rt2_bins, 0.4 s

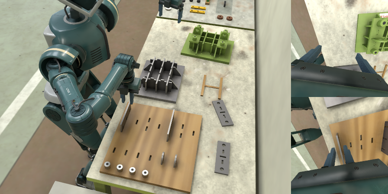R 297 -171 957, 1 1 -100, 100 0 1, 26. L 359 439 1020, -1 1 -100, 93 -36 -1, 110. Base. Camera 589 -1012 1875, -17 68 -71, 97 25 0

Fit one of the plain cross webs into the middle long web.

0 128 126 121 128 128 128 196 128 128 128 128 128 128 0 128 128 128
